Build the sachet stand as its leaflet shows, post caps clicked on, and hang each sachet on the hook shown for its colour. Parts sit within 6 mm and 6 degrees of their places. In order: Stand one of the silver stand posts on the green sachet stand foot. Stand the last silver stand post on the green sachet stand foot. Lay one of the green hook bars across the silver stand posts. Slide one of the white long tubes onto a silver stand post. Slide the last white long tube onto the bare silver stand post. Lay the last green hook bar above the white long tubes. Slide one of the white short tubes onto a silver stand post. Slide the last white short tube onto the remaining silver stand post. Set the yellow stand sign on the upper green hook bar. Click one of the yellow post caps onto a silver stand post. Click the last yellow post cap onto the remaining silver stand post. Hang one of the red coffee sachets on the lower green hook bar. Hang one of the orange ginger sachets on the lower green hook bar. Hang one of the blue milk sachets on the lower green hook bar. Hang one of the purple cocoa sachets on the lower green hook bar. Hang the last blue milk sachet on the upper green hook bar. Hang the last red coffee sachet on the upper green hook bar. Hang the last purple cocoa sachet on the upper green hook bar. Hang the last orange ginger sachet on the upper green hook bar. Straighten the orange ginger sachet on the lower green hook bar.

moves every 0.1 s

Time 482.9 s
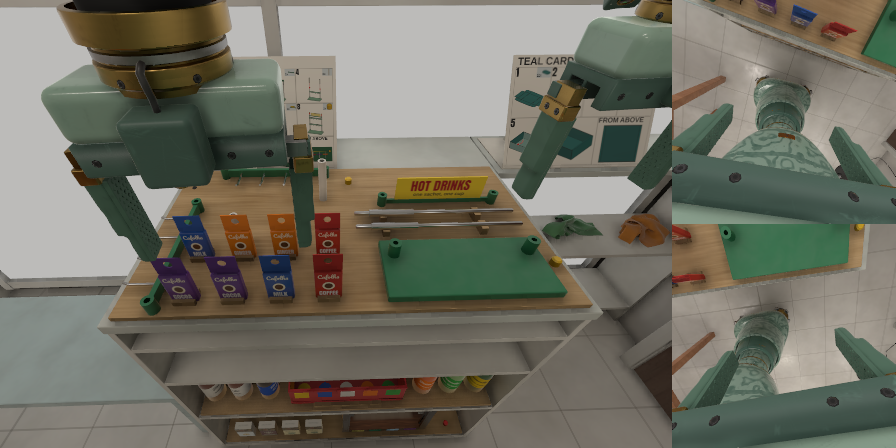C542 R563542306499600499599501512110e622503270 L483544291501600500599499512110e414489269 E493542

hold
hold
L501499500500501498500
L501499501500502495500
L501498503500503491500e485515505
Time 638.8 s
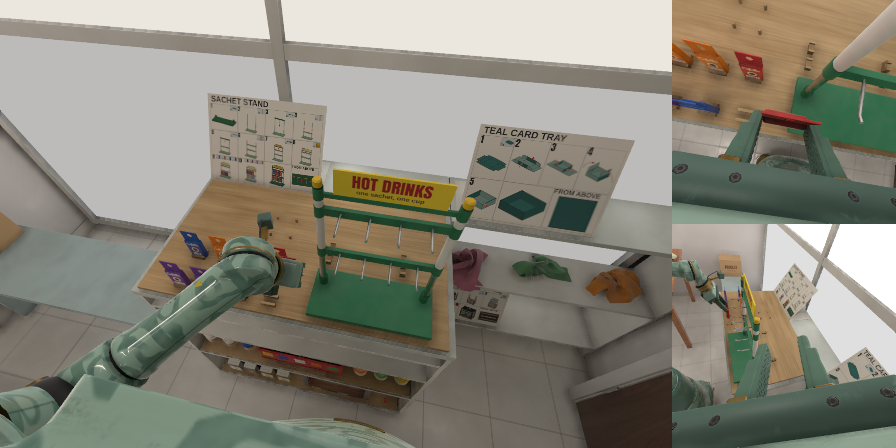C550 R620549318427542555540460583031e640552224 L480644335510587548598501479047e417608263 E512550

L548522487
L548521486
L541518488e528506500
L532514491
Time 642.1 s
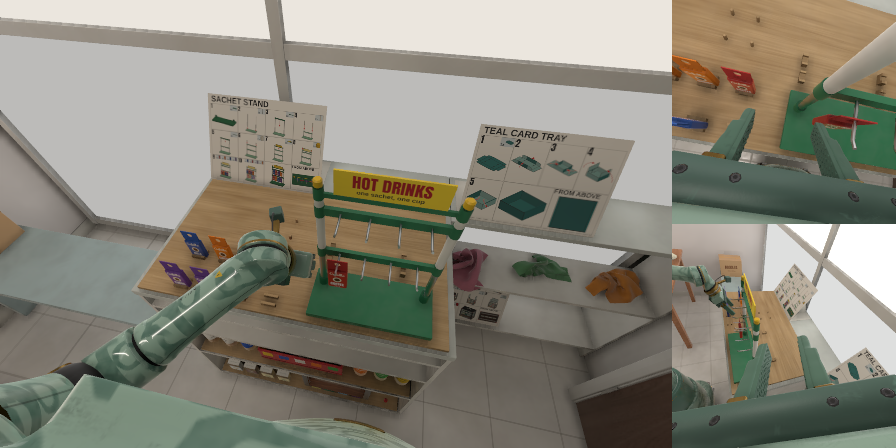C550 R620549318427542555540460583031e641552224 L479647344511585552598500479064e422609267 E512550

L448519522502501500500
L449523522
L450525522501500499500
L451525522
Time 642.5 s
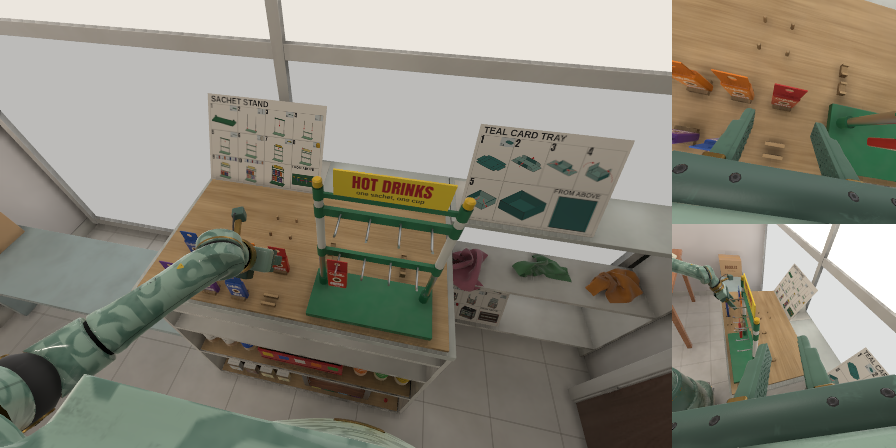C550 R620549318427542555540460583031e640552224 L458656354512584553598499479064e408602268 E512550

L452523522
L459516519
L468509515
L482503508
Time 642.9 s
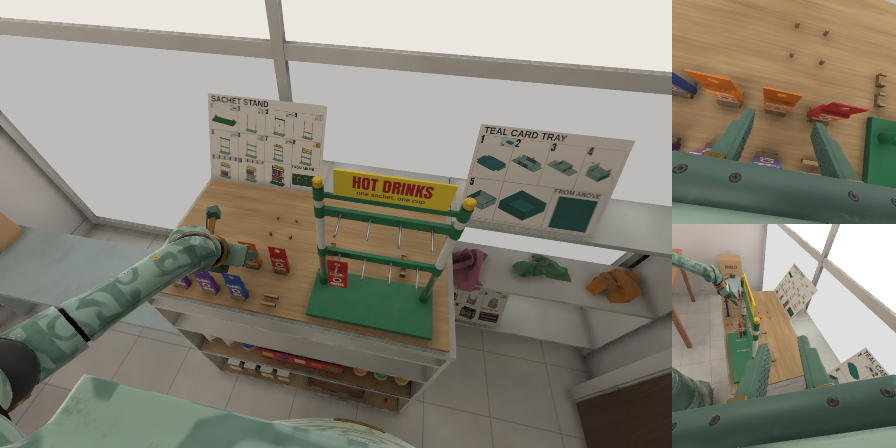C550 R620549318427542555540460583031e640552224 L442662361512584553598499479064e402597271 E512550

hold
hold
L500500499
L500502501
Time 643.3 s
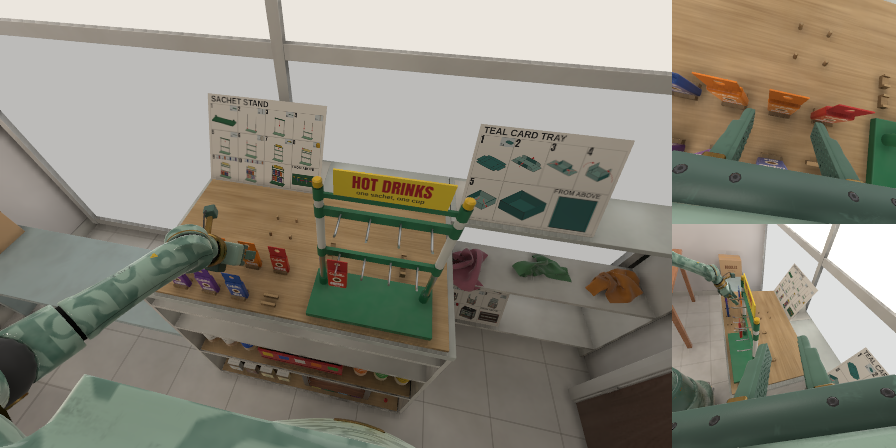C550 R620549318427542555540460583031e640552224 L442662362512584553598499479064e401596271 E512550

L502512506500499501500
L504521512
L505525515
L503521514
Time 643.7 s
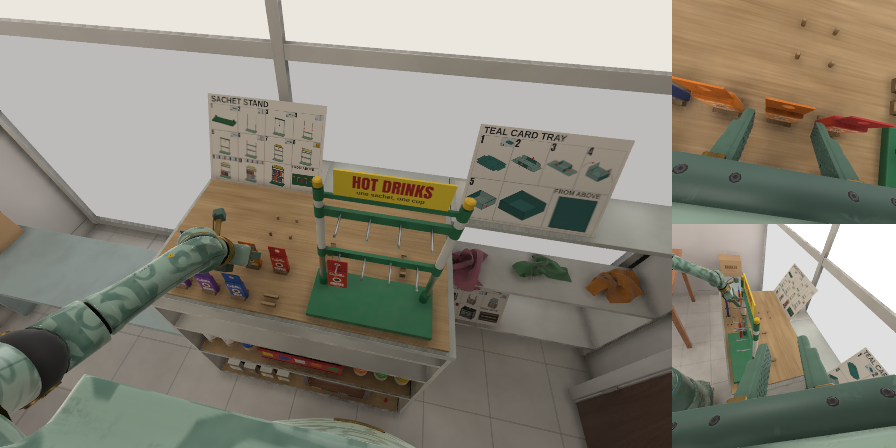C550 R620549318427542555540461583031e640552224 L443671367511584553598499480064e407599275 E512550

L502516510
L501510507
L501505503
hold
